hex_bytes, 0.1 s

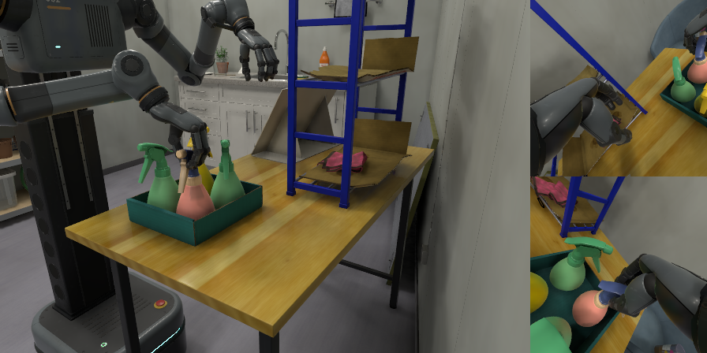R -166 242 791, 3 100 0, 98 -3 -20, 13, tips 17 28 124, 24 58 125, 6 57 125, -13 54 121. L -29 88 1115, 4 100 -4, -66 6 75, 52, tips 17 -13 123, 27 -81 124, 6 -81 124, -16 -81 121. Base. Camera 413, 0 34 94, 100 1 0

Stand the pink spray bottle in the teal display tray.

800800800800800800D798017EB8078008008008008148037FF815803800800800800800800759800800800800800800800800800800800800800800800
